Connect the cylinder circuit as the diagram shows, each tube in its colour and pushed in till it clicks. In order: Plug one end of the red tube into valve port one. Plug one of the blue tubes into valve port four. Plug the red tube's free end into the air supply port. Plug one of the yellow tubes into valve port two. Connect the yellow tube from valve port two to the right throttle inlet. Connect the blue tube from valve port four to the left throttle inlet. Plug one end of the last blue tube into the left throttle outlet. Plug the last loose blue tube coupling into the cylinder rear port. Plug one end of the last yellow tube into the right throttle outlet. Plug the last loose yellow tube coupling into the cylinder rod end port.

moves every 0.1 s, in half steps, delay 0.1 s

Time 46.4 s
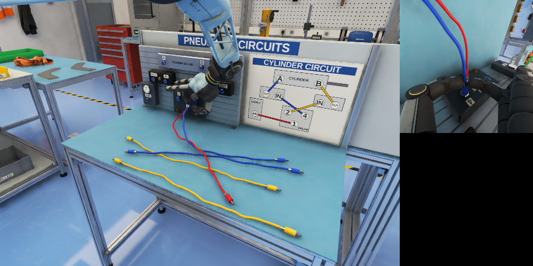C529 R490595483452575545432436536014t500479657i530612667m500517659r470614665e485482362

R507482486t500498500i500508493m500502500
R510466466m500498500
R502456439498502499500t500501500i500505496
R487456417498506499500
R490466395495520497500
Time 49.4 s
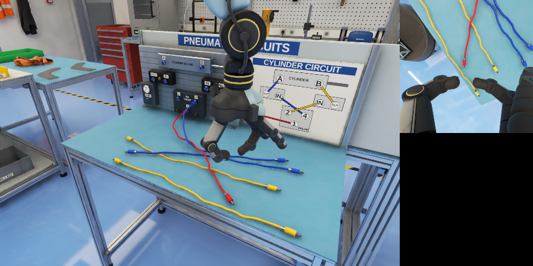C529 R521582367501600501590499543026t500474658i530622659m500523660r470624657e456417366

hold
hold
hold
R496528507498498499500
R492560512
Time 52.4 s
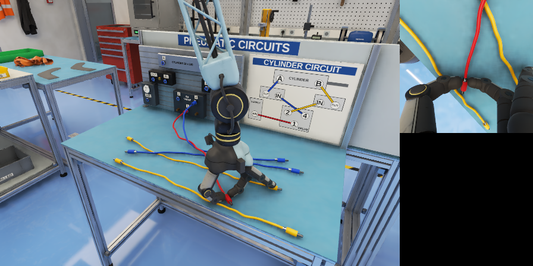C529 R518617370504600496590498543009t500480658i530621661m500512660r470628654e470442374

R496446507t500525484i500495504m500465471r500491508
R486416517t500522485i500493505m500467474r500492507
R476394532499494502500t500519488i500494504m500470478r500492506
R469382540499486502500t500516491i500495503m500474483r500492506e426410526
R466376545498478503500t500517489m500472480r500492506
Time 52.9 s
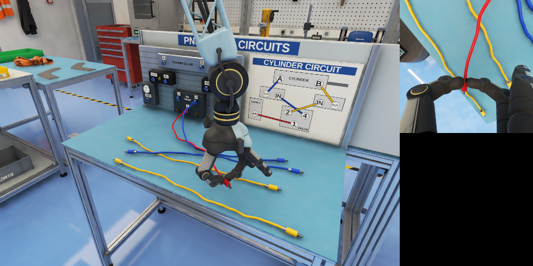C529 R516602373503600496590499545004t500483657i530609670m500510659r470617664e462430376

R465374546498472503500t500520487m500469476r500492505
R464376548498466503500t500522485m500466472r500493505
R459380552498462503500t500523484m500465470r500497502
R452386559497458505500r500497502
R443394568497456505500m500465471r500501499
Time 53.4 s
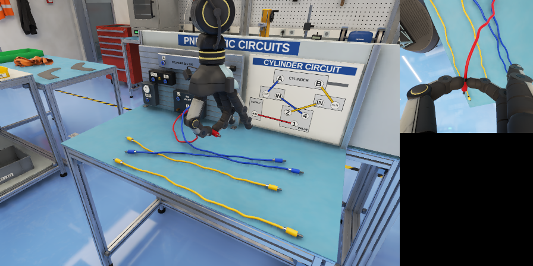C529 R507571385502600496575501566004t500483657i530602674m500510659r470607671e440407378

R436404575495452504500
R428416582495448504500
R419430588495446504500
R417444591496446502500
R412456595496446502500
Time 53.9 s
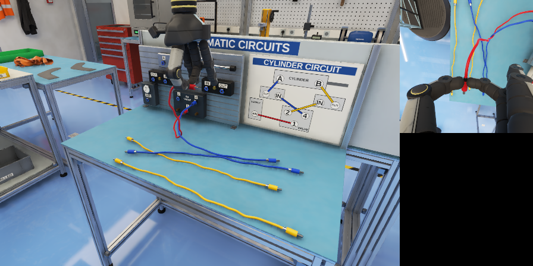C529 R490548404502600493541505591004t500483657i530602674m500510659r470603673e419392377

R408466597496444502500
R405476598494442501500
R405486598494442501500
R404494600494444501500
R404500600497444501500
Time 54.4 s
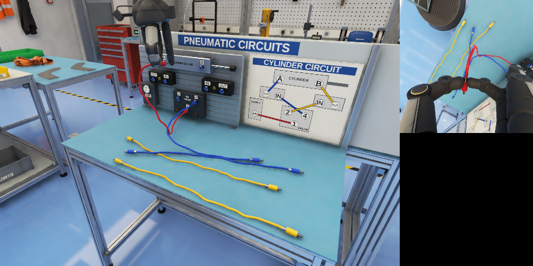C529 R467540428506599491493510599004t500483657i530602674m500510659r470603673e405387380

R406510601497446501500
R410520601496446499500
R414532602497448498500
R419542602498450499500
R425556597498454499500
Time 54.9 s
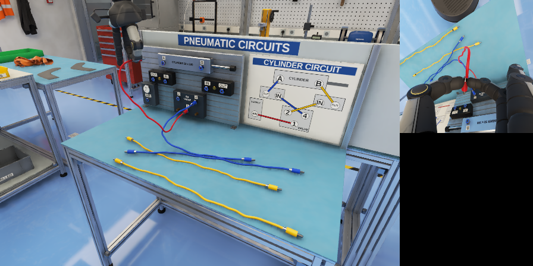C529 R444543454511599490448514584004t500483657i530602674m500510659r470603673e399391391

R433570595498458499500
R444586590499462497500
R455596583501464498500e491570587
R464606577501468498500
R471612574501474498500
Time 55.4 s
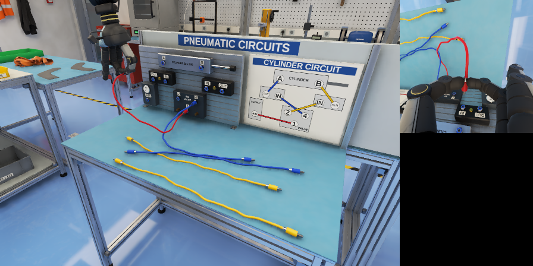C529 R428562478516598493421517559004t500483657i530602674m500510659r470603673e396405412

R479614572501480498500
R483612573
R491608573503496499500
R498602573
R511588567
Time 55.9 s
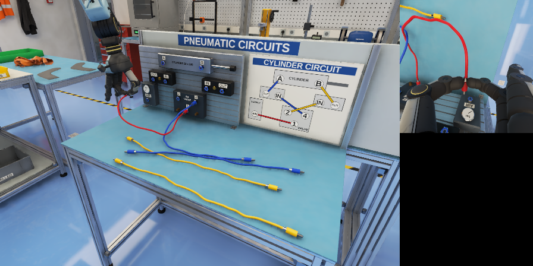C529 R422590497517598495413518547004t500483657i530602674m500510659r470603673e395429432

R526568562
R535544556
R535524549
R525510535
R512502518t500520487i500505497m500468474r500504498
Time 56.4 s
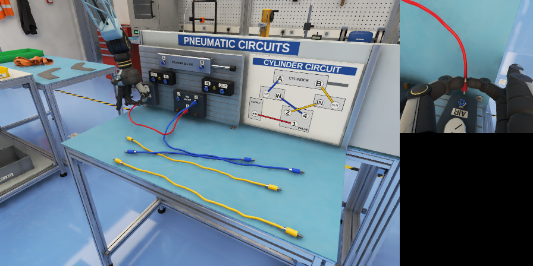C529 R428605512518598495413518547004t500483657i530602674m500510659r470603673e399450442

Rt500517490i500502499m500471479r500501500
Rt500514492i500501499m500476483r500499500
Rt500510495i500501499m500480488r500499501
Ri500503498m500481489r500502499
R504492505500502500500i500500499m500481488r500506496
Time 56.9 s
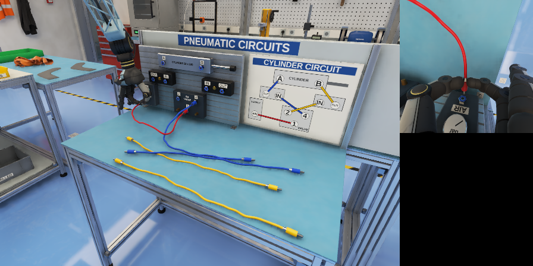C529 R429606514518598496414517547004t500483657i530602674m500510660r470600675e400452442

R506486509500506500500
R508490510
R506498509i500495502r500499500
R506504506i500494503r500497502
R505506508i500494503r500496502
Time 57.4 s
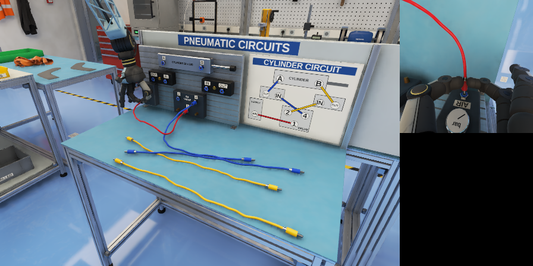C529 R430604516518598495415517549004t500483658i530601673m500510660r470605672e401452442

R506506506i500496502r500496502
R506504509r500498501
R508502513r500498501
R510498518t500512493m500480486r500498501
R515498524t500514492m500476483
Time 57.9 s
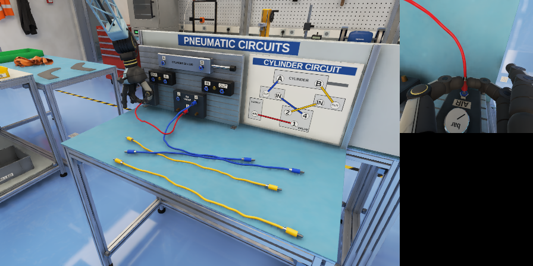C529 R432605518518598495415518549004t500483658i530595676m500510660r470601674e401455443

R516498527t500517490m500473479
R514500523t500519488m500470476r500498500
Rt500521486m500467473
R507500514t500523483m500464469r500498501
R505500510t500523484r500497501
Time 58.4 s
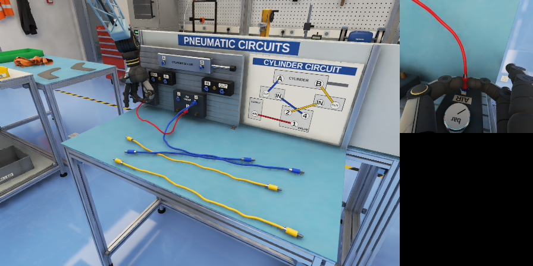C529 R433605520518598495415518550004t500483657i530595676m500510660r470597675e402457443

R505500508
R503500507
R503500507
hold
hold
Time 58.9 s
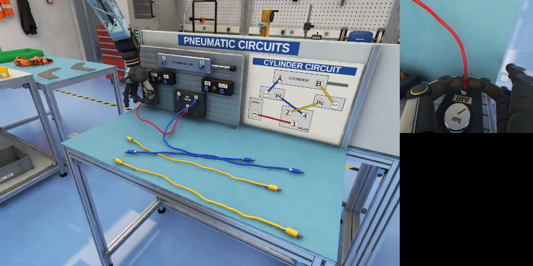C529 R433605520518598496415518549004t500483657i530595676m500511660r470594676e402456443

R501500503t500512493m500479487
R500500500t500500499m500499500
R498500499t500499500m500501500
Rt500499500
Rt500499500m500501500
R499502497t500499500m500501500
R496506488504496498500t500495500i500502499m500505500r500502499
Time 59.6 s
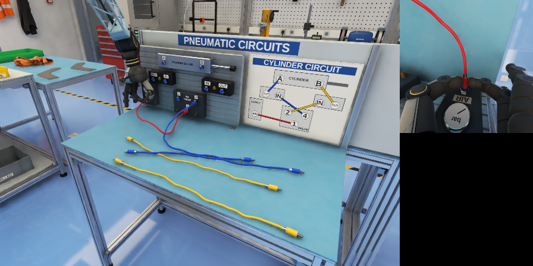C529 R433605520518598496415517549007t500481657i530595676m500512661r470594676e402456443

R493508478508492495500t500492500i500515492m500511499r500515492
R493506481508494495500t500491500i500517491m500511499r500520489
Rt500496501i500516490m500506500
Rt500501500i500514490m500501500r500514490
Rt500504500i500512491m500498500r500512491
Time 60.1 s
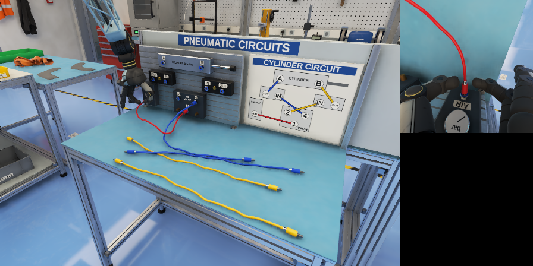C529 R432606517520598500414518547026t500473657i530611668m500523660r470611667e400452442

Ri500510492r500510492
Rt500505500i500506495m500497500r500507495
Rm500495500
hold
Rt500503500i500502498m500495500
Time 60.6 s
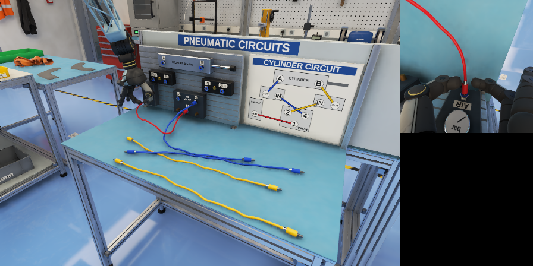C529 R432606517520598500414518547017t500479657i530623659m500519660r470625657e400452442

Rt500503500m500495500
Rt500503500m500495500
Rt500498500m500495500
Rm500495500
Rt500506496i500500499m500490494r500497502
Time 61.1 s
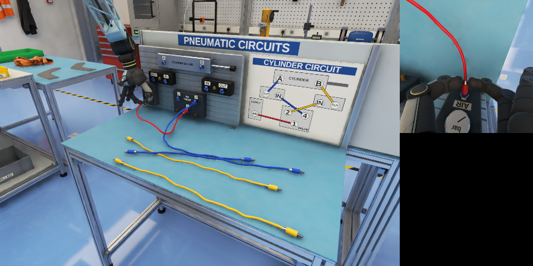C529 R432606517520598500414518547008t500481658i530623659m500513660r470625657e400452442

Rt500515492i500497503m500481487r500494505
Rt500520488i500493505m500475480r500493506
R502500501t500520488i500493506m500473479r500492506
Rt500521488i500492506m500470477r500492506
Rt500523486i500492505m500467474r500492506
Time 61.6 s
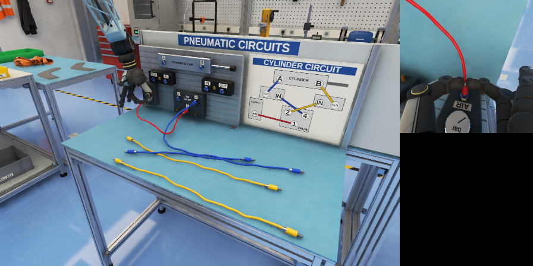C529 R432606517520598500414518547001t500484656i530616665m500509658r470618663e400452442

Ri500492505m500466473r500492505
R501500503t500523485i500494504r500492505
Ri500492504m500465472r500492505
R499498504r500492505
R502498508i500496502r500492505
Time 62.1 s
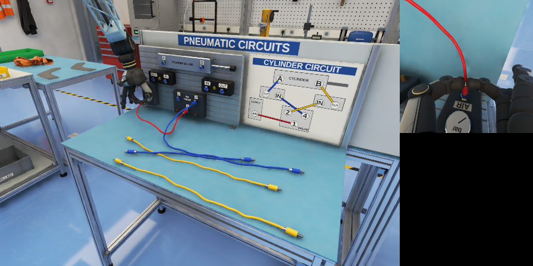C529 R432606517520598500414518547000t500486656i530605672m500509659r470606671e400452442

R506498516t500523485i500495502m500465471
R511498524i500494503
R515498531
R518498535
hold
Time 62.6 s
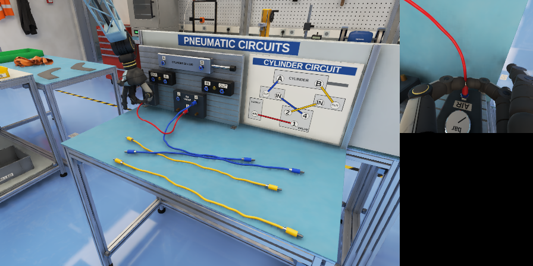C529 R432606517520598500414518547000t500486656i530596676m500509659r470598675e400453443

R514498530
R508498520
R504498512
R502498508
R499498504
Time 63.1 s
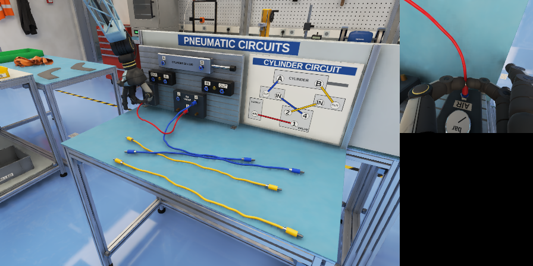C529 R432606517521598501414518548000t500486656i530594677m500509659r470598676e399452443

R498498503
R499498502
hold
R499500502
hold
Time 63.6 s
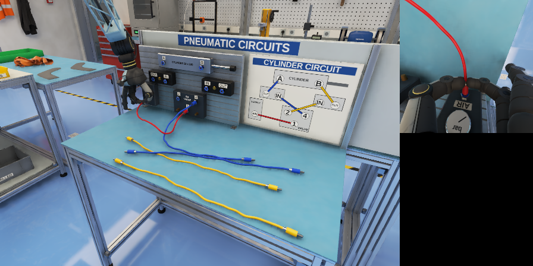C529 R432606517520598500414518547000t500486656i530594677m500509659r470598676e400452442

hold
hold
R504500512
R510500521
R515498531
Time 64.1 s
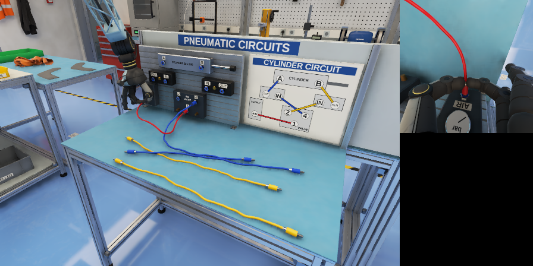C529 R432606517520598500414518547000t500486656i530594677m500509659r470598676e400452443

R520498539
R521498540
R518498538
R513498528
R505498518
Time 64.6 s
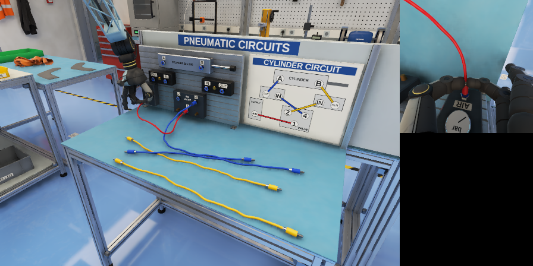C529 R432606517520598500414518548000t500486656i530594677m500509659r470598676e400454443

R502498511
R500498507
R499498504
R499500502
R499500502
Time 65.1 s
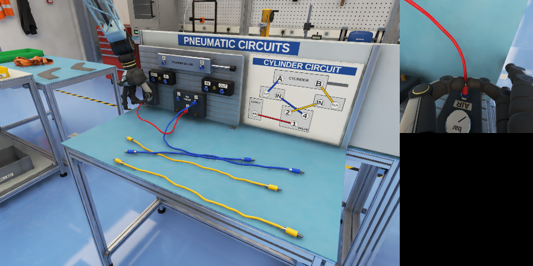C529 R432606517520598501414518548000t500486656i530594677m500509659r470598676e400452443

hold
hold
Rt500521486i500503498m500467474r500503498
Rt500510493i500515492m500483487r500512493
R500500500t500496500i500524486m500503498r500520487
Rt500492502i500521486m500511501r500517489
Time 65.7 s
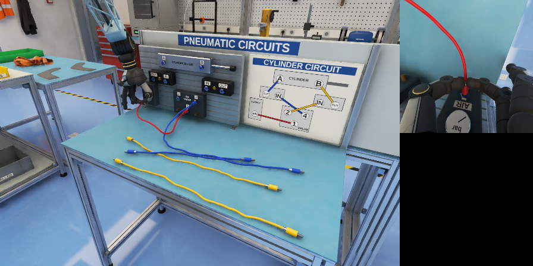C529 R432606517520598500414518547000t500486657i530598675m500509659r470601674e400452442

R500500500t500491502i500515489m500513501r500514490
Rt500492502m500512502r500510492
Rt500496501i500508493m500504501
Rt500499500i500508493
Ri500505496m500498500
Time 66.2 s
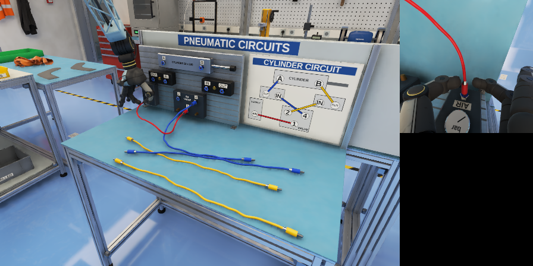C529 R432606517520598500414518547023t500476658i530619662m500522660r470623659e400452442

Rt500501500i500504496r500501499
Rt500501500i500501499
hold
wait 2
R499500497t500503500m500496500
Rt500505500m500495500
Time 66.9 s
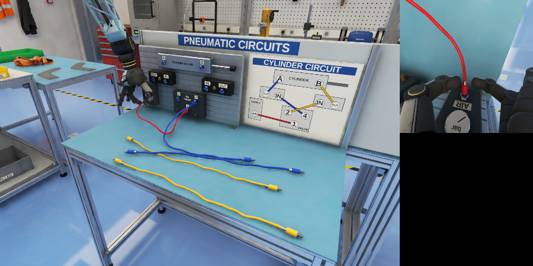C529 R432606517520598500414518547020t500477658i530625657m500521660r470623658e400452442

R501500498m500495500
Rt500504500m500495500
Rt500504500m500495500
Rt500501500m500495500
Rt500498500m500495500
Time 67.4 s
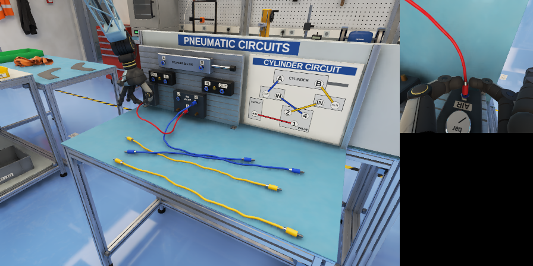C529 R432606517520598500414518547008t500482658i530625657m500514660r470623658e400452442

Rt500503498i500499501m500494497r500501499
Rt500511494i500496504m500485490r500498502
Rt500518489i500493506m500477482r500494505
Rt500519488i500491507m500472479r500491507
Rt500517490i500490508m500474482r500490508
